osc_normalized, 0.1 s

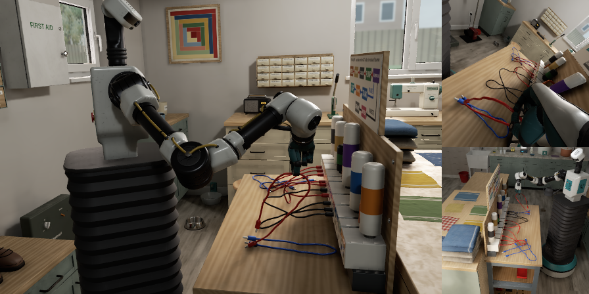R 450 -390 256, 0 -1 -100, 44 90 -1, 0, tips 17 37 106, 19 51 108, 7 45 62, -10 42 56, -22 41 51. Base. Camera -94 -1322 593, 31 92 -22, 94 -33 -4

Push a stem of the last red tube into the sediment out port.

[-0.009, 0.007, 0.121, 0.000, 0.000, 0.000, 0.99, 0.000, 0.000, 0.000, 0.000, 0.000, 0.000, 0.000, 0.000, 0.000, 0.000, 0.000, 0.000, 0.000, 0.000, 0.000, 0.000, 0.000, 0.000]
